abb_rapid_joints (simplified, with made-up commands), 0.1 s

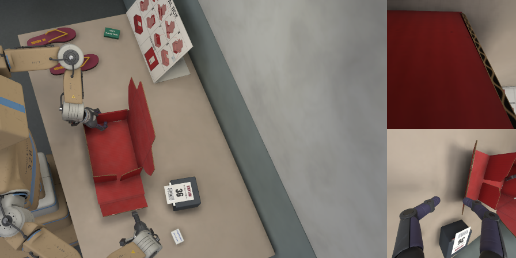R joints 106 57 -123 83 -53 37 32, 414 -350 97, 0 52 -85, 0 85 52, 45, tips 0 -31 146, 0 31 147. L joints 94 1 -126 110 -70 -42 113, 415 133 18, 57 4 -82, -2 100 4, 3, tips 0 12 144, 0 -7 142. Torso joints 468. Base. Camera 234 -586 1760, 29 30 -91, 93 -32 19
T_ROB_R: MoveAbsJ [105.8,57.4,-123.2,83.3,-53.0,37.4,32.3], v10, fine, tool0;
T_ROB_R: g_MoveTo 45.4;
T_ROB_R: Set_thumb [0.0,-31.2,145.7];
T_ROB_R: Set_index [0.0,30.8,146.7];
T_ROB_L: MoveAbsJ [93.9,0.6,-126.5,110.2,-70.1,-42.3,113.3], v10, fine, tool0;
T_ROB_L: g_MoveTo 2.5;
T_ROB_L: Set_thumb [0.0,12.2,143.9];
T_ROB_L: Set_index [0.0,-7.0,142.3];
Set_torso [468.3];
Set_base [0.0,0.0,0.0];

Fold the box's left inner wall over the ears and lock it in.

T_ROB_R: MoveAbsJ [100.5,56.2,-122.9,80.8,-49.5,36.1,32.1], v300, fine, tool0;
T_ROB_R: g_MoveTo 45.9;
T_ROB_R: Set_thumb [0.0,-31.4,145.8];
T_ROB_R: Set_index [0.0,31.2,146.8];
T_ROB_L: MoveAbsJ [93.6,1.0,-126.9,110.4,-69.5,-43.2,113.0], v20, fine, tool0;
T_ROB_L: g_MoveTo 0.0;
T_ROB_L: Set_thumb [0.0,-11.5,131.0];
T_ROB_L: Set_index [0.0,21.3,125.2];
